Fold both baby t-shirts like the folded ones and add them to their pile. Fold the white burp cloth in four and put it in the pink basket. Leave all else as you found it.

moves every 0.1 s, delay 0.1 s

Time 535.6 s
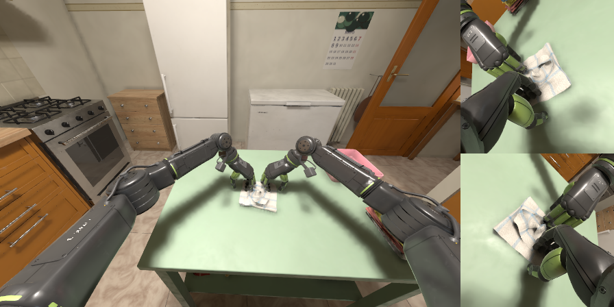C535 R544622361512599499401512511031t515524624i521569625m504570625r487570622l472571609e598576296 L510621363489599501401488511035t515479624i521429625m504428625r487427621l472425609e441572315

Rm500500501 Li500497501
L498505499
R502501499 Lm500498501
R503502498i500500501
R505502498 L498504500i501496500
R506501498
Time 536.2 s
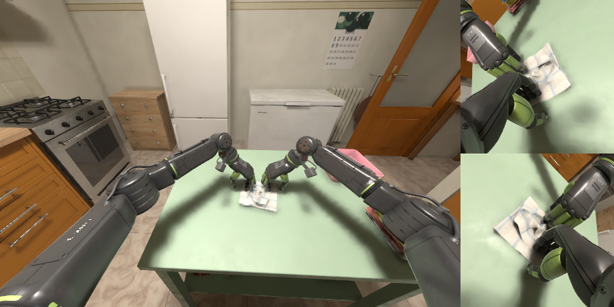C535 R545622361512599499401512511031t515524624i521570625m504569626r487570622l472571609e599576296 L510621363489599501401489511035t515479624i521429625m504428625r487427621l472425609e441572314

R508502498
R508502497m500500499 L498504499i500496501m500498501
R509501497
R509501497i500497499m500499499
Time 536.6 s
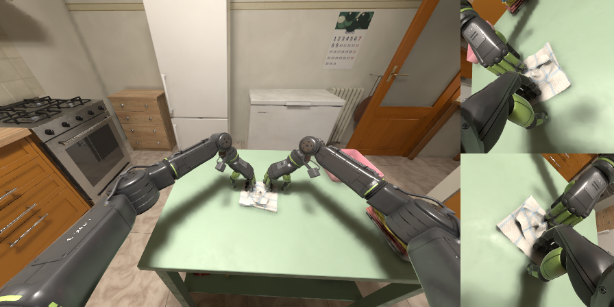C535 R547621360511599499401511511032t515524624i521572626m504570626r487570622l472571609e600576295 L510621363489599502401488511036t515479624i521428625m504428625r487427621l472425609e441572314

R508501497i500496499
R506501498i500496499
R504500499
hold
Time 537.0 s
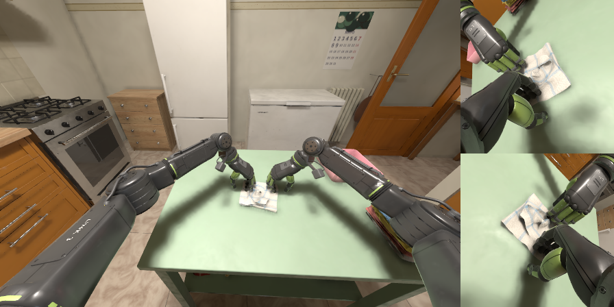C535 R550622360512599499401512511031t515524624i521570625m504569625r487570622l472571609e601576294 L510621363489599502401488511036t515479624i521428625m504427625r487427621l472425609e441572314

hold
hold
R502493499t500503500i500498500r500495500l500495500 L498499499t500496500i500504500m500505500r500505500l500505500
R503485498t501516496i500492498m500496499 L497492499
R502477498500501500500t500505499i500498500m500499500 L497484499t500496501i500505500
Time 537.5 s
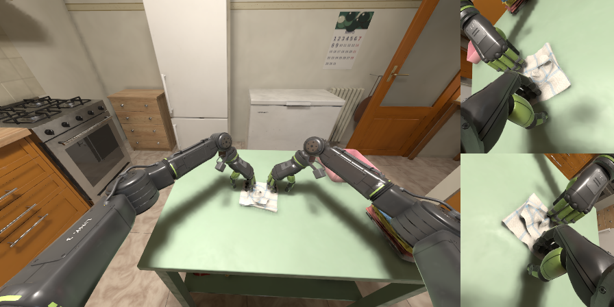C535 R551621359512599499401512511030t515524624i521569625m504569625r487569622l472571609e602576293 L510621363488599501401488511035t515478624i521428626m504428626r487428621l472426609e441572314

R501473496500504500500t501518495i500491498m500494499r500497500l500498500 L496478499500500500500t500492499i500505499m500503499r500505500l500505500
R500476494501509501500t500499501i500500501m500500501l500498500 L495481499500500499500t499499500i500501500m500501500r500500501l500501500
R500482494502513502500t501512497i500493498m500496499r500498500 L494486499500501498500r500499500
R499486492501516502500t499488503i500505501m500501501r500503500l500503500 L494490500500501498500
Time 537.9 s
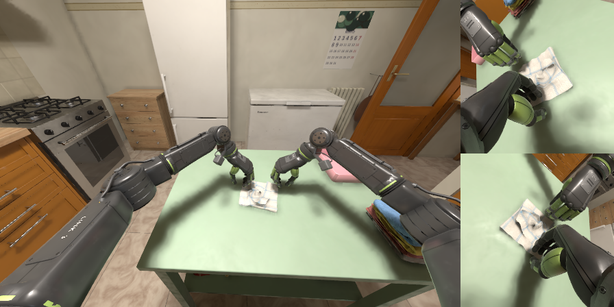C535 R552612358511599498402512518010t516539621i521562624m504565624r487564622l472566609e605573292 L508614363488599501401488511023t515471624i521434625m504433625r487434622l472432609e439569314

R498487490501516502500i500504501 L494492501500501498500t500501500
R496488488501516502500m500502501 L493493502499501498500
R495489486502516503500 L492493502499500498500
R495490485502516503500e514496485 L491493502500500498500
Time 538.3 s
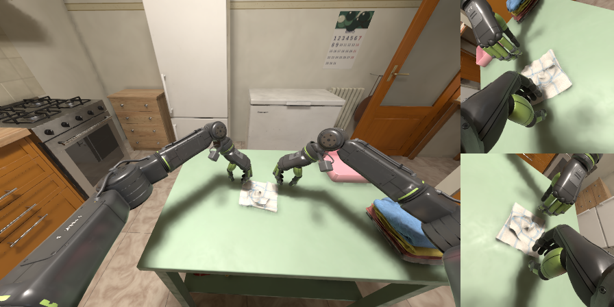C535 R552606354508600498409508540022t515529624i521566625m504566625r487567622l472569609e611572286 L506611364491600501401491513026t515474624i521433625m504433625r487432621l472431609e437568314

R494492483501516502500e513494486 L491494503500501498500
R492493481501516502500 L490496504500501498500
R491494479501516503500 L490497504500501498500
R490494478501516503500 L490497504499500498500
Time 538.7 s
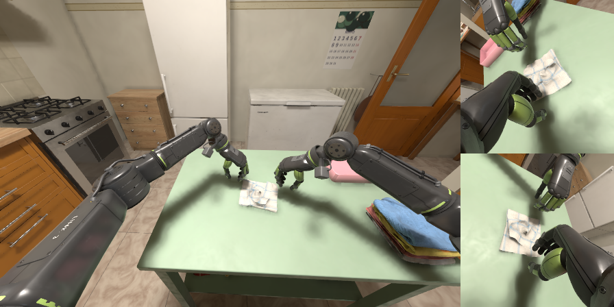C535 R549603348504600499421504561024t515527624i521566625m504566625r487567622l472569609e617570280 L502609366494600501401494513026t515474624i521433625m504433625r487432621l472431609e436568314

R489496477501516502500 L490497504499500498500
R490498480501513501500 L490498504
R491498485500509501500 L492499503500501499500
R495498492500505501500
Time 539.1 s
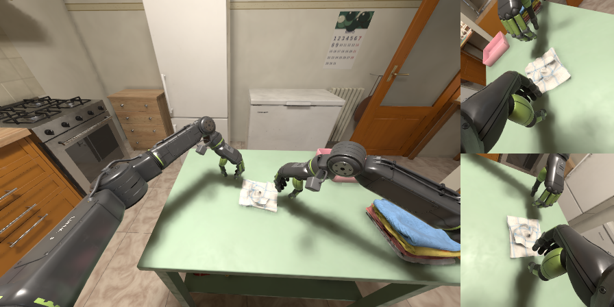C535 R545602339501600500437501577024t515527624i521566625m504566625r487567622l472569609e620569275 L499608368497600500401497514026t515474624i521433625m504433625r487432621l472431609e434567314

R498499497
hold
hold
hold
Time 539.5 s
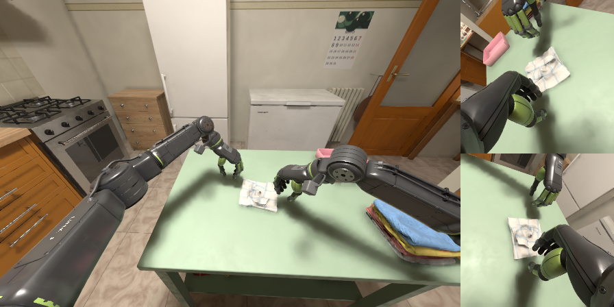C535 R544602337500600500440500580024t515527624i521566625m504566625r487567622l472569609e620569275 L498608368497600500401497515026t515474624i521433625m504433625r487432621l472431609e435567314

hold
R498499499
R497499499
hold
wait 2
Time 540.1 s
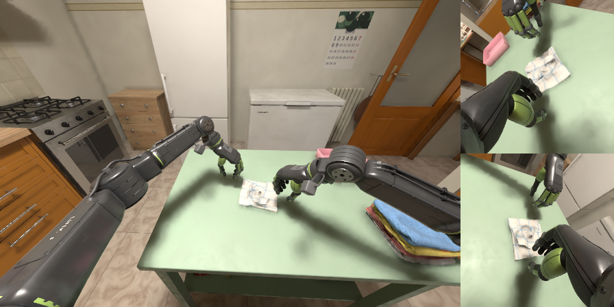C535 R544602337500600500440500580024t515527624i521566625m504566625r487567622l472569609e620570275 L498608368497600500401497515026t515474624i521433625m504433625r487432621l472431609e435567314

B500496498
B500485492
B499473486
B499468484
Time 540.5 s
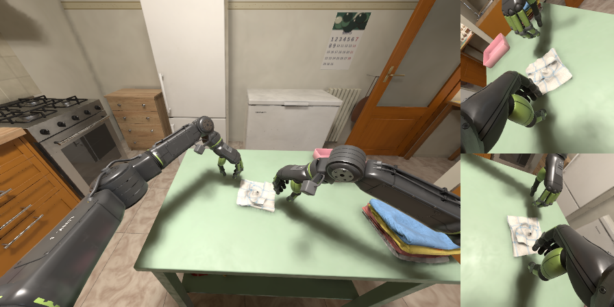C535 R545602337501600500440501580024t515527624i521566625m504566625r487567622l472569609e620570276 L499608368498600500401498515026t515474624i521433625m504433625r487432621l472431609e435567314

B499474487
hold
hold
hold
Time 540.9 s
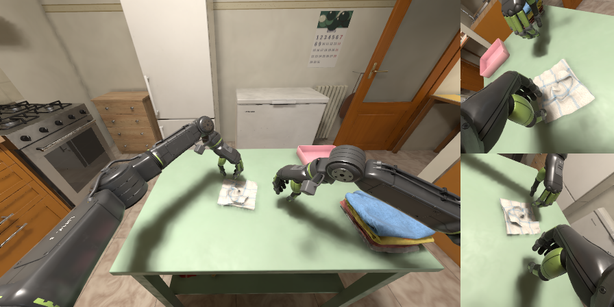C535 R542602337500600500440500580024t515527624i521566625m504566625r487567622l472569609e617570275 L497608368496600500401496515026t515474624i521433625m504433625r487432621l472431609e431567315

hold
hold
L506498498
hold
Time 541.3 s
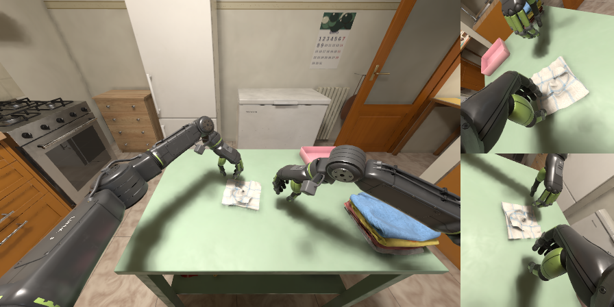C535 R544602337501600500440501580024t515527624i521566625m504566625r487567622l472569609e620570275 L498608368497600500401497515026t515474624i521433625m504433625r487432621l472431609e435567314

hold
hold
hold
R494499499500503500500 L500499500
